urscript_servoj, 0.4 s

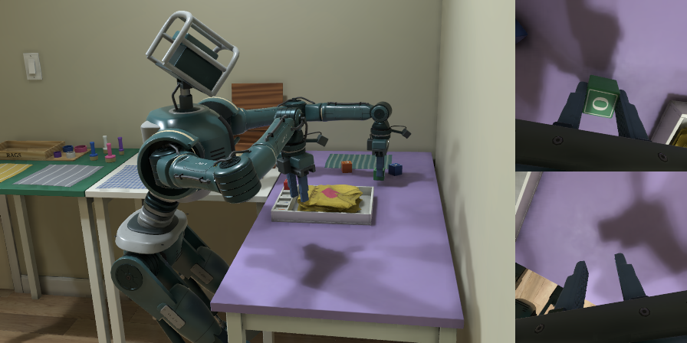R joints 99 46 -79 124 102 -95 35, 365 -132 936, 8 9 -99, 70 -71 -1, 35. L joints 86 47 -82 60 86 -93 7, 570 401 831, -1 0 -100, -9 -100 0, 35. Torso joints 265. Base. Camera 582 -1645 1497, -20 93 -31, 98 20 -5
servoj([1.7305, 0.7995, -1.3762, 2.1576, 1.7720, -1.6544, 0.6113]) # right
rq_move(174) # right
servoj([1.5016, 0.8276, -1.4389, 1.0415, 1.4932, -1.6213, 0.1226]) # left
rq_move(174) # left
set_torso([0.265])
set_base([0.000, 0.000, 0.0000])

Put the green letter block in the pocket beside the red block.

servoj([1.5457, 0.8340, -1.4236, 1.0568, 1.4908, -1.6812, 0.0984]) # left
rq_move(255) # left
set_base([0.000, 0.000, -0.0001])
